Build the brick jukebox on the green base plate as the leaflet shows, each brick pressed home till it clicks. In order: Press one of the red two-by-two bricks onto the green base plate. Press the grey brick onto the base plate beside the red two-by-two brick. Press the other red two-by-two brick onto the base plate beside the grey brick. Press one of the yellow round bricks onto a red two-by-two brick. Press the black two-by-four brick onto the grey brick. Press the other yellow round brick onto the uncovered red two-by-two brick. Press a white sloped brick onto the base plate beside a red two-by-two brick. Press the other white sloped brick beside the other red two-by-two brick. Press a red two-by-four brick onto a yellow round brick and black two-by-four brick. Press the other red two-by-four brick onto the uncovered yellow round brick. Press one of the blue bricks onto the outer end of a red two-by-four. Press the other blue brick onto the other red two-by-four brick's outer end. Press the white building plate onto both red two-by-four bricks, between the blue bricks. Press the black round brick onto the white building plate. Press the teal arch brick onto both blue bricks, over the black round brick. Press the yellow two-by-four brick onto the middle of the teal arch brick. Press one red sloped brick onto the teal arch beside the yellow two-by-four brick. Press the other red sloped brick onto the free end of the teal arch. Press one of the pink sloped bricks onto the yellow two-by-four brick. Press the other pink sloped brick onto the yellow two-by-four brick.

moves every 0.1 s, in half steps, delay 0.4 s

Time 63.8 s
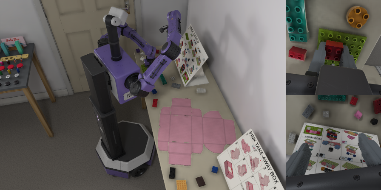C548 R534795634500600500449500586094e524742550 L493866638500600500402500481031e437800699

L500516500
L500520500
L500524500
hold
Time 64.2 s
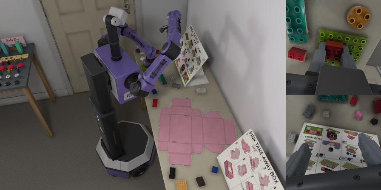C548 R534795633500600500449500586094e524742550 L494867638500600500402500481031e437800699

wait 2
L500514500
L500506500
L500500500
L500494500
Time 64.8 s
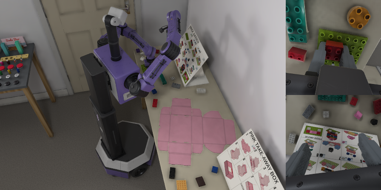C548 R534795633500600500449500586094e524742550 L494867638501600501402501481031e437800699

hold
hold
hold
hold
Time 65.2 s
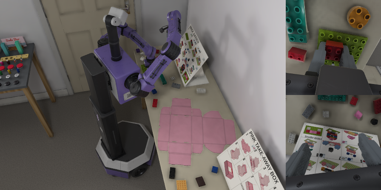C548 R534795634500600500449500586094e524742550 L494867638500600500402500481031e437800699

hold
hold
hold
hold
hold
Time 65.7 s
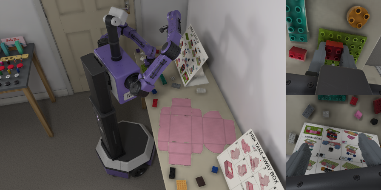C548 R534795634500600500449500586094e524742550 L494866638500600500402500481031e437799699

L502502499
L502504499
L501506497
L499508498
L500512500e497514499
L500516500
L500518500
L500520500
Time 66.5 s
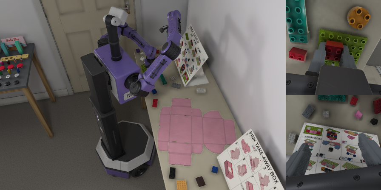C548 R534795634500600500449500586094e524742550 L494867638500600500402500481031e438799699

L500518500
hold
hold
hold
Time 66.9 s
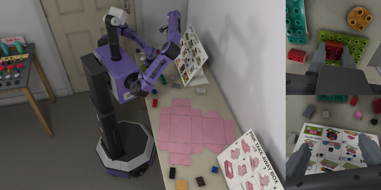C548 R534795633500600500449500586094e524742550 L494868638500600500402500481031e438801699

L498510501
L498502501
hold
L500500500500500500517
hold
L500502500
hold
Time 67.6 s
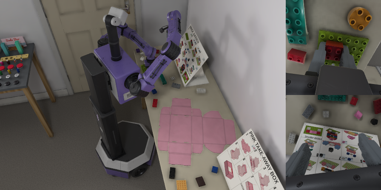C548 R534795633500600500449500586094e524742550 L494868638500600500402500481031e438801699

L500498500
L500484500
R499502498500500500460 L500464504500498500500
R500514493500506500460 L504438526500488500500e482468509
R502530485500512500471 L509424551500476500500e465458515
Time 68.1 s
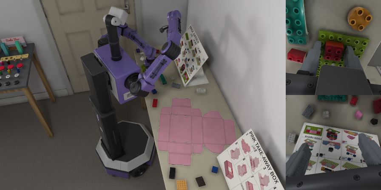C548 R534795634500600500449500586094e524742550 L494868638500600500402500481048e438801699

R505560471500524500500 L517440586500460500500
R509588459500534500500 L523466614500448500500
R511610450500544500500e542518454 L526492633500440500500e440494514
R511620443500548500500e542522454 L527508639500436500500e447502510
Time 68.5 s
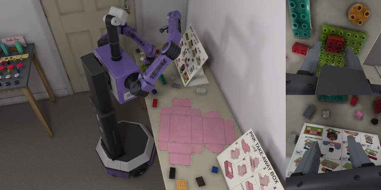C548 R534797633500600500451500587048e524742549 L494860641500600500403500476048e435796700

R510624441500550500500e539524456 L527518642500436500500e457506506
R509626440501550502500 L525520643500436500500e469506503
R509624440501550502500 L525520643501436502500e482504502
R509624440500550500500 L525518643501436502500e491502501
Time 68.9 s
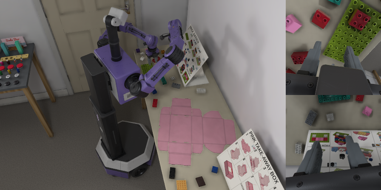C548 R536813625500600500471500596048e530745542 L498856661500600500415500447048e426793702

R509624440500550500500 L526520638502436499500e502506499
R510624441500550500500 L525518631502440499500
R510620441500548500500 L520514609502450499500
R508616445500546500500 L515510579502464499500
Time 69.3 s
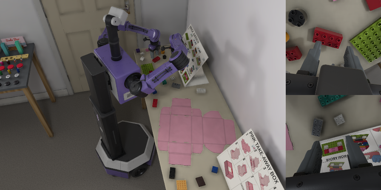C548 R538833615500600500499500600048e536751536 L503859684499600500440499420048e422794703

R507594455500538500500 L509506544502480499500
R505566466500528500500
R504536481
hold
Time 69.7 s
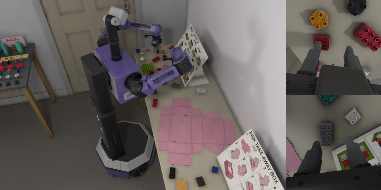C548 R539854606500600500527500596048e541757533 L506862703500600499467499406048e423795703

L500500500
hold
hold
hold
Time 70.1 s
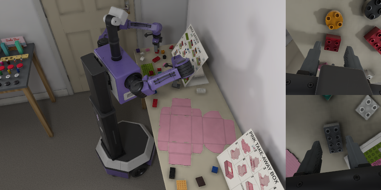C548 R540862602500600500538500592048e543761532 L507862706500600500470500404048e424795703

hold
R498512501
R498524504
R499534503
R499536503
R500528500
R500518500500498500460
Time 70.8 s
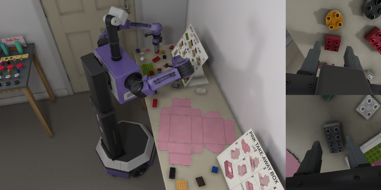C548 R540863602500600500538500592048e543762533 L507862706500600500470500404048e424795703

R500508500500498500460
R500502500500500500460
R500500500500500500490
R500498500500500500490
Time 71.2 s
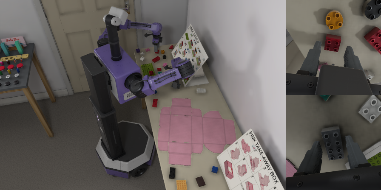C548 R540869602500600500538500592048e544764535 L507862706500600500470500404048e424795703

R497486499500500500490
R492470503500502500500
R472452520500514500500
R451444543500528500500
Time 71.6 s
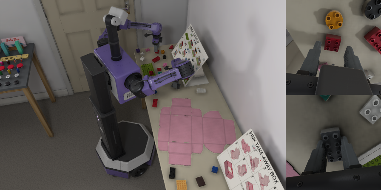C548 R540869602500600500538500593031e544764535 L507862706500600500470500404048e424795703

R429452567500542500500
R412468585500550500500e472484582
R404484595500556500500e467492597
R399492595501558502500
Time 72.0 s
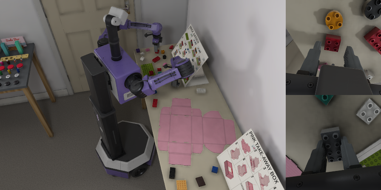C548 R536863605500600500544500590031e542761535 L507862706500600500470500404048e424795703

R398496596503558501500
R398496596503558501500
R399498598502558499500
R400498597500558500500
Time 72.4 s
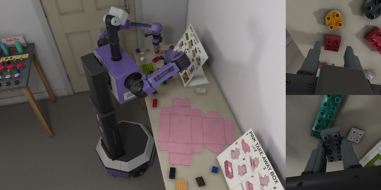C548 R522859619500600499568501573031e537759550 L507862706500600500470500404048e424795703

R402500596500558500500e433520592
R407502588503554501500e432522584
R427508568503542501500
R451514546503528501500
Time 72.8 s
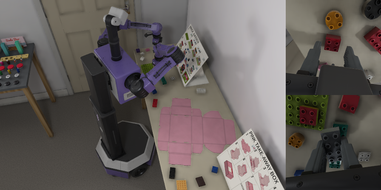C548 R505858635500600499588500547031e529762566 L507862706500600500470500404048e424795703

R476512525503516501500
R490508511
hold
R500500500500500500500
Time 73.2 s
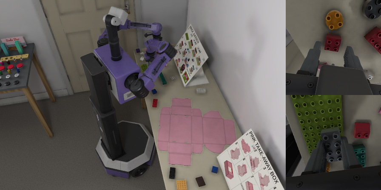C548 R492859647500600500597500522031e520766578 L507862706500600500470500404048e424795703

R500500500
hold
hold
hold
R501502502
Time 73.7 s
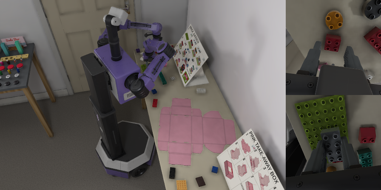C548 R491860649500600500598500519031e519767579 L507862706500600500470500404048e424795703

R503506505
R503518505
R502530503500502500500
R500532500
R499526498
R499516498
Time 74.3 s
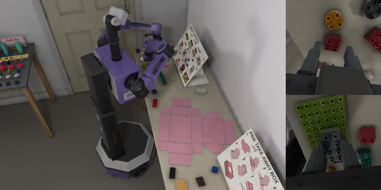C548 R491861649500600500598500519031e518768580 L507862706500600500470500404048e424795703

R499510498
R502508499
R502508499
R502512499
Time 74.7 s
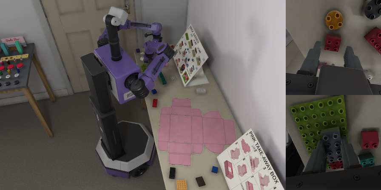C548 R491865650500600500598500518031e518770581 L507862706500600500470500404048e424795703

R502516499
R502522499
R502524499
R502528499e509528504
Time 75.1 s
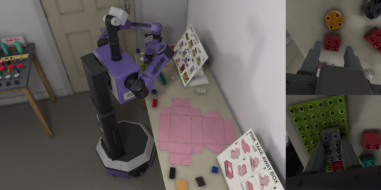C548 R491866649500600500598500518031e518771581 L507862706500600500470500404048e424795703

R502530499e511530502
Re510526501
hold
hold
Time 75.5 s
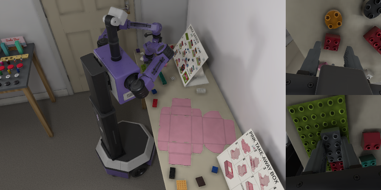C548 R491866649501600501598499518031e519771581 L506862706500600500470501404048e424795703

hold
R500512500 L503514505
R500502500 L506526506
L505536504
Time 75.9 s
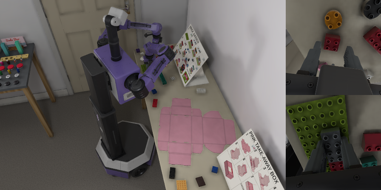C548 R491868649500600500598500518031e520773581 L506862706500600500470500405048e424795703

R500500500 L504536502
L501526502
R499500498500500500518 L500516500500500500460
L500508500500500500460
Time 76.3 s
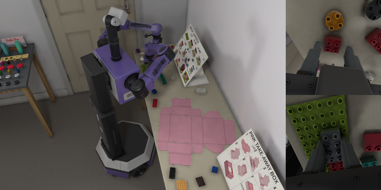C548 R491868649500600500598500518031e520773581 L507865706500600500470500404048e424796703

L499504498500500500460
R502500499
L500500500500500500460
L500500500500500500490
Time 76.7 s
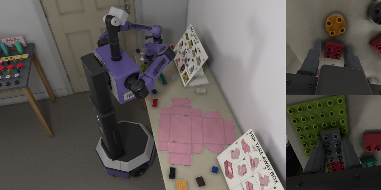C548 R491868649500600500598500519049e520773581 L507869706500600500470500404048e425797702

R500498500 L500498500500500500490
R500486500 L498488497500500500490
R502470496 L493472493500502500500
R514450474 L484454472500516500500
R529440448 L477444448500534500500e472488504
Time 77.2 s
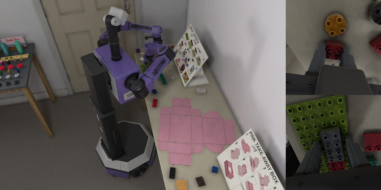C548 R491868649500600500598500519049e520773581 L507869706500600500470500404031e425797702

R543444418 L467450419500554500500
R554458399 L461464399500566500500
R560472386 L456482390501574502500
R564482381 L456490386499578503500
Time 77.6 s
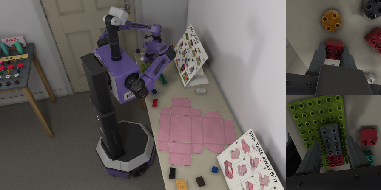C548 R493861646500600501598500518049e523768577 L505863703500600500463500407031e422795703

R563484379 L453496385499580503500
R566486380e536466385 L453496385498580501500e488508500
R563486379 L455500389498576501500
R563488379 L458504397498572501500
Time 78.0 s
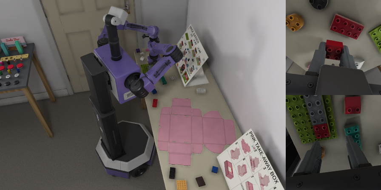C548 R503855629500600501598500518049e532760561 L499858686500600501430501428031e417794703

R561488383 L468510421498556501500
R558488390 L479514445500538500500
R547490410 L489512471
R533494436 L495506489500508500500
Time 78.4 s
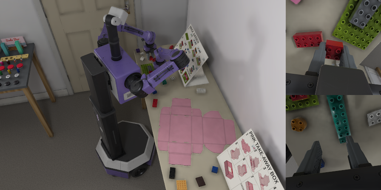C548 R513853610500600501598500518049e538755541 L491858668500600501406500465031e416795703

R520498464 L498502497
hold
hold
hold
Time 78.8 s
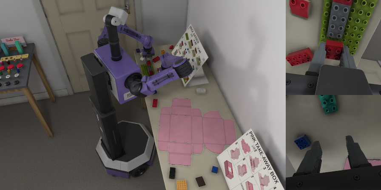C548 R521851594500600501598500518049e539754523 L489860661500600501402500481031e417796703

hold
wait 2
L502502503
L503506505
L503518505
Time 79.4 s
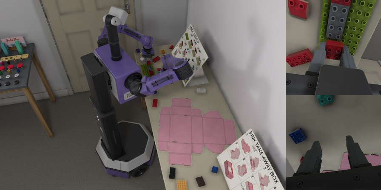C548 R523851592500600501598500519049e539754521 L488860661500600500402500481031e417796703

L501530502
L500532500
L502526499
L502516499
L501510497
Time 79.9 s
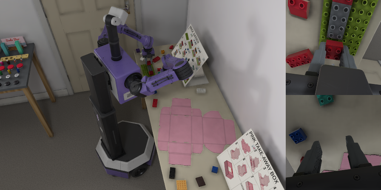C548 R523851592500600500598500518049e539754521 L489862661500600500402500481031e417796703

L499508498
L500508500
L500510500
L500514500
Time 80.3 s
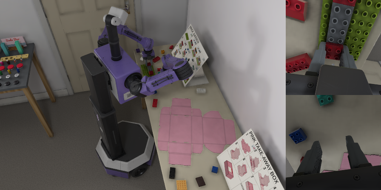C548 R523851592500600500598500518049e539754521 L489866661500600500402500481031e418798703

L500516500e497516499
L500520500e497516499
hold
hold
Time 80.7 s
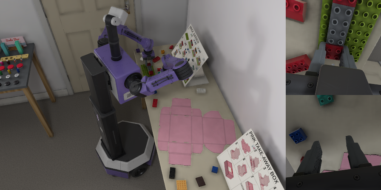C548 R522851592500600501598500518049e539753521 L489867661500600500402500481031e418798703

hold
L500508500
L500502500
L500500500
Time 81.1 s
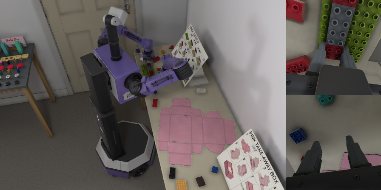C548 R522851592500600501598500519049e539753521 L489867661500600500402500481031e417799703

L500500500500500500517
hold
hold
hold
L500498500
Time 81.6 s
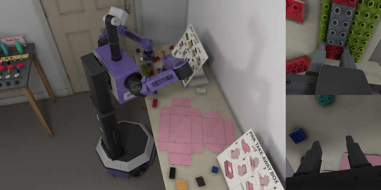C548 R523851592500600500598500519049e539754521 L489867661500600500402500481045e417799703

L500486500
L502470503
L511444517
L524428534
L544440562
L561464584e521492499
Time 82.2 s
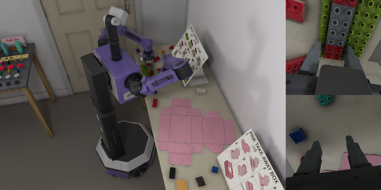C548 R523851592500600500598500518049e539754521 L489866661500600500402500481048e417798703

L572494601e531508497
L574512609
L575522611500498500500
L574526609
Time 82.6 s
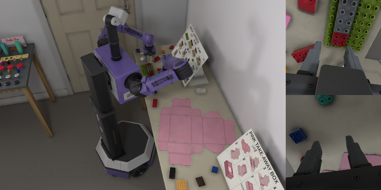C548 R523851592500600501598500518049e539754521 L494857668500600500402501481048e418794703

L575526606
L571524600e560520486
L557520582
L540514560
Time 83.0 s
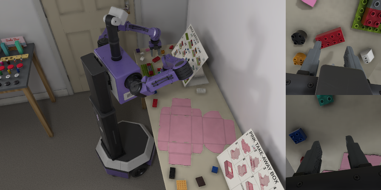C548 R523851592500600500598500518049e539754521 L506858685500600500402500481048e425796702

L522510534
hold
hold
hold
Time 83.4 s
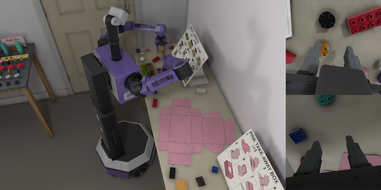C548 R523851592500600500598500519049e539754521 L517862701499600499402499480048e434799700

hold
hold
hold
L504506502
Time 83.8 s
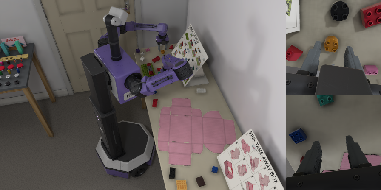C548 R523851592500600500598500519049e539754521 L519862704500600500402500480048e435799700

L507512503
L507520503
L504526502
L501530502
L500530500
L499524498
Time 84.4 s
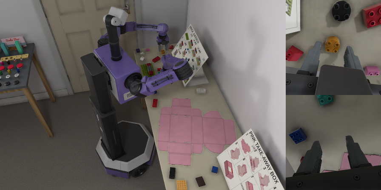C548 R523851592500600500598500518049e539754521 L519864704500600500402500480048e436799699

hold
L500506500
hold
hold
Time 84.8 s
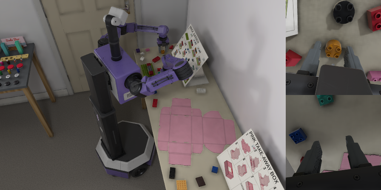C548 R523851592500600500598500518049e539754521 L520869704500600500402500480048e437801699

L500500500500500500460
L500500500500500500460
L500500500500500500469
hold
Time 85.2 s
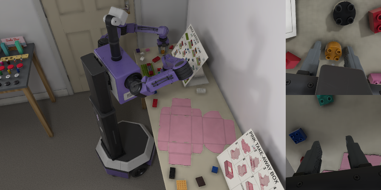C548 R523851592500600500598500518049e539754521 L520869704500600500402500480048e437801699

L500498500
L499486498
L497472495
L482454476e478482510
L465444453e464478514
L447450425e449480516
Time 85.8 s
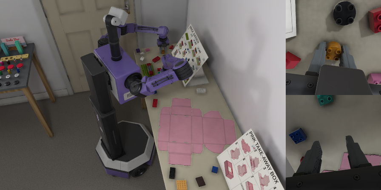C548 R523851592500600500598500518049e539754521 L520869704500600500402500480030e437801699

L434464407e443484515
L424482396e444488512
L422490393e449492509
L421496391e452494507
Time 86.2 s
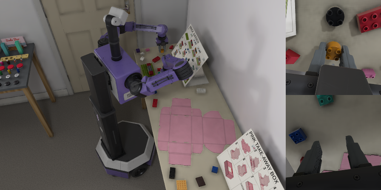C548 R523851592500600500598500519049e539754521 L515861698501600501402501480030e431798701

L423498390e458496505
L424500392498502501500
L429502400
L443508422
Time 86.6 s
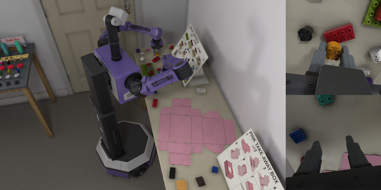C548 R523851592500600500598500518049e539754521 L503859681501600501402501480030e422796703

L461514447
L479514471
hold
hold
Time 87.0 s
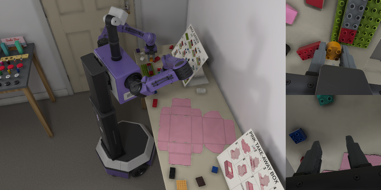C548 R523851592500600500598500518049e539754521 L492859665501600501402501481030e417795703

hold
hold
hold
hold
